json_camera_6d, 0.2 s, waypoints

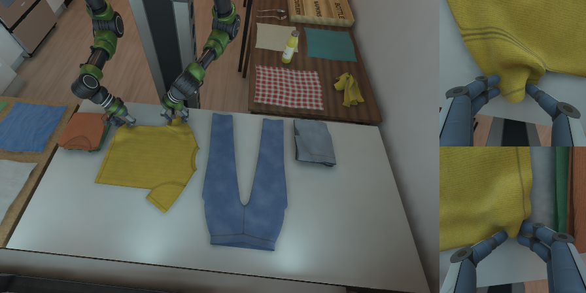R -430 -100 977, -4 48 88, -98 -18 6, 17, tips 0 -17 140, 12 20 144, -12 14 143. L -202 -128 1000, -3 48 87, -100 2 -5, 41, tips 0 30 145, 12 -29 146, -12 -28 146. Base. Camera 838, 3 -48 -88
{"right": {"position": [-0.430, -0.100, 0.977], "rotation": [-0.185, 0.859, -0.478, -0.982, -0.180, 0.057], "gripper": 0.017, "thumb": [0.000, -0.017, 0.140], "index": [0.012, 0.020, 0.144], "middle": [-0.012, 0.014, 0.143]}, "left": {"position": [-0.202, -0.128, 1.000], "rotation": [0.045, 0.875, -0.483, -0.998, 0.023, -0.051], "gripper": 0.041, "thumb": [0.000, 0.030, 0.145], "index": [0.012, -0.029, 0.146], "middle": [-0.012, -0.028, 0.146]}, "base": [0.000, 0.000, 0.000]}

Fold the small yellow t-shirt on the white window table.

{"right": {"position": [-0.430, -0.100, 0.977], "rotation": [-0.185, 0.859, -0.478, -0.982, -0.179, 0.058], "gripper": 0.013, "thumb": [0.000, -0.017, 0.142], "index": [0.012, 0.015, 0.143], "middle": [-0.012, 0.011, 0.143]}, "left": {"position": [-0.202, -0.127, 1.001], "rotation": [0.044, 0.875, -0.482, -0.998, 0.022, -0.051], "gripper": 0.060, "thumb": [0.000, 0.037, 0.146], "index": [0.012, -0.040, 0.147], "middle": [-0.012, -0.040, 0.147]}, "base": [0.000, 0.000, 0.000]}
